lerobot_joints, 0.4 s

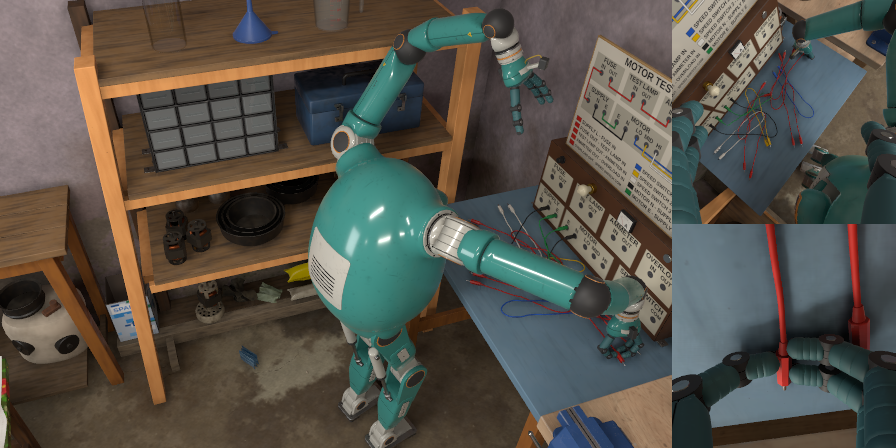R joints 57 92 -76 91 84 -63 38, 387 -572 0, -2 -20 -98, 94 -34 5, 5, tips 0 -12 129, 12 10 129, -12 11 130. L joints 159 31 -75 65 -46 85 -79, 283 -174 612, 26 -46 -85, -93 -34 -11, 126, tips 0 75 145, 12 -74 147, -12 -74 147. Torso joints 478. Base. Camera -802 -976 1350, 40 64 -66, 84 -54 0
{"right_j1.pos": 57.0, "right_j2.pos": 91.7, "right_j3.pos": -75.6, "right_j4.pos": 90.6, "right_j5.pos": 84.1, "right_j6.pos": -63.3, "right_j7.pos": 37.6, "right_grip.pos": 4, "right_thumb_x.pos": 0.0, "right_thumb_y.pos": -11.9, "right_thumb_z.pos": 128.6, "right_index_x.pos": 11.5, "right_index_y.pos": 10.2, "right_index_z.pos": 129.1, "right_middle_x.pos": -11.5, "right_middle_y.pos": 11.2, "right_middle_z.pos": 129.7, "left_j1.pos": 158.5, "left_j2.pos": 31.5, "left_j3.pos": -75.3, "left_j4.pos": 65.4, "left_j5.pos": -46.3, "left_j6.pos": 84.7, "left_j7.pos": -79.0, "left_grip.pos": 100, "left_thumb_x.pos": 0.0, "left_thumb_y.pos": 75.1, "left_thumb_z.pos": 145.4, "left_index_x.pos": 11.5, "left_index_y.pos": -74.1, "left_index_z.pos": 146.5, "left_middle_x.pos": -11.5, "left_middle_y.pos": -74.1, "left_middle_z.pos": 146.5, "t1.pos": 477.6, "forward.pos": 0.0, "left.pos": 0.0, "turn_left.pos": 0.0}

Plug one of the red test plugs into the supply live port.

{"right_j1.pos": 58.8, "right_j2.pos": 99.8, "right_j3.pos": -72.9, "right_j4.pos": 99.2, "right_j5.pos": 86.7, "right_j6.pos": -67.6, "right_j7.pos": 38.2, "right_grip.pos": 0, "right_thumb_x.pos": 0.0, "right_thumb_y.pos": -1.9, "right_thumb_z.pos": 122.7, "right_index_x.pos": 11.5, "right_index_y.pos": 3.0, "right_index_z.pos": 126.2, "right_middle_x.pos": -11.5, "right_middle_y.pos": 1.0, "right_middle_z.pos": 125.7, "left_j1.pos": 158.5, "left_j2.pos": 31.5, "left_j3.pos": -75.3, "left_j4.pos": 65.5, "left_j5.pos": -46.3, "left_j6.pos": 84.6, "left_j7.pos": -79.0, "left_grip.pos": 100, "left_thumb_x.pos": 0.0, "left_thumb_y.pos": 75.1, "left_thumb_z.pos": 145.4, "left_index_x.pos": 11.5, "left_index_y.pos": -74.1, "left_index_z.pos": 146.5, "left_middle_x.pos": -11.5, "left_middle_y.pos": -74.1, "left_middle_z.pos": 146.5, "t1.pos": 477.7, "forward.pos": 0.0, "left.pos": 0.2, "turn_left.pos": 0.0}
